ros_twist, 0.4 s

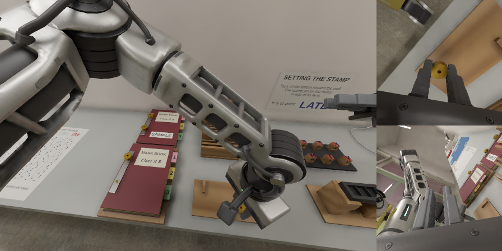R 390 -277 273, 3 100 0, 64 -2 -77, 13. L 256 -113 50, 0 0 -100, 89 46 0, 22. Base. Head 4 42. Camera 124 6 429, 74 5 -67, 7 -100 0

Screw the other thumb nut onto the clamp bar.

right_twist: {linear: {x: 0.000, y: 0.000, z: 0.000}, angular: {x: 0.00, y: 0.00, z: 0.00}}
right_gripper: {position: 0.013}
left_twist: {linear: {x: 0.025, y: 0.156, z: 0.103}, angular: {x: 0.02, y: 0.01, z: 1.66}}
left_gripper: {position: 0.000}
cmd_vel: {linear: {x: 0.000, y: 0.000}, angular: {z: 0.000}}
head: {pan: 0.00, tilt: 0.00}
